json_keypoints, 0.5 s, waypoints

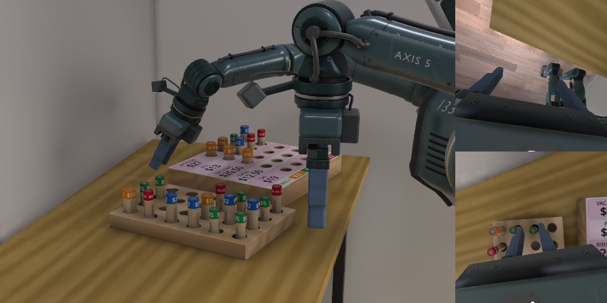R 659 -181 113, 46 -13 -88, -25 -97 0, 30. L 328 432 264, 0 0 -100, 0 -100 0, 110. Base. Camera 328 1312 583, 12 -95 -28, -99 -13 0
{"right": {"points": [603.4, -166.5, 218.4, 665.3, -157.4, 113.1, 652.7, -205.6, 113.2]}, "left": {"points": [328.0, 432.1, 384.3, 327.9, 367.0, 264.3, 328.0, 497.0, 264.2]}, "base": [0.0, 0.0, 0.000]}

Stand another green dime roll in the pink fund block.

{"right": {"points": [604.9, -168.0, 172.0, 667.1, -158.9, 66.8, 654.4, -207.1, 66.9]}, "left": {"points": [327.9, 432.0, 384.4, 327.8, 366.9, 264.4, 327.9, 496.9, 264.3]}, "base": [-0.2, -0.1, 0.000]}
